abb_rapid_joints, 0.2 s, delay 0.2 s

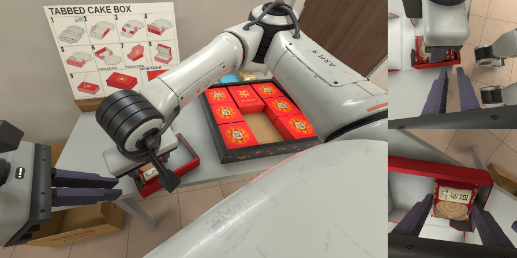R joints 101 21 -97 126 -101 86 -76, 369 -40 30, 31 1 -95, -3 100 0, 74. L joints 115 50 -105 133 -71 53 -11, 324 50 88, 2 -50 -87, -100 -3 0, 18. Torso joints 239. Base. Head -32 48. Camera 137 -41 406, 57 -35 -74, -53 -85 0
T_ROB_R: MoveAbsJ [101.3,21.4,-97.1,126.2,-100.8,85.5,-75.8], vmax, fine, tool0;
T_ROB_R: g_MoveTo 73.7;
T_ROB_L: MoveAbsJ [114.7,50.4,-105.5,132.7,-70.6,52.9,-10.9], vmax, fine, tool0;
T_ROB_L: g_MoveTo 18.0;
Set_torso [238.6];
Set_base [0.0,0.0,0.0];
Set_head [-31.7,48.1];

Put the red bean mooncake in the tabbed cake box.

T_ROB_R: MoveAbsJ [103.0,22.4,-95.1,126.4,-97.9,86.7,-76.9], vmax, fine, tool0;
Set_base [0.0,-0.1,0.0];
Set_head [-31.6,48.0];
